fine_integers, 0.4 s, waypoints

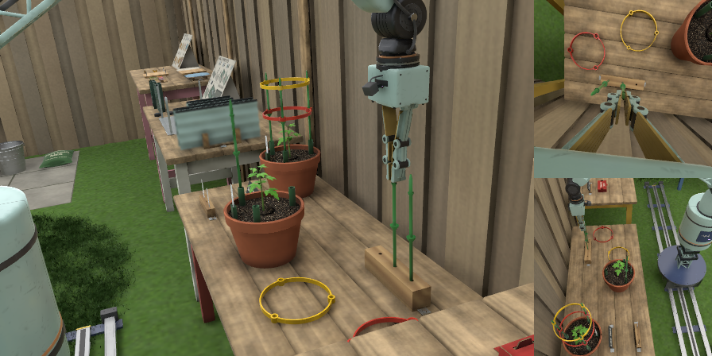R 43 -905 309, 0 0 -100, 100 -1 0, 7. Base. Camera -845 -318 699, 90 -28 -35, -32 -94 -8
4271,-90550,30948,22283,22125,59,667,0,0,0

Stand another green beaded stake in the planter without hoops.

4274,-90545,34042,22274,22113,43,0,2,-2,3
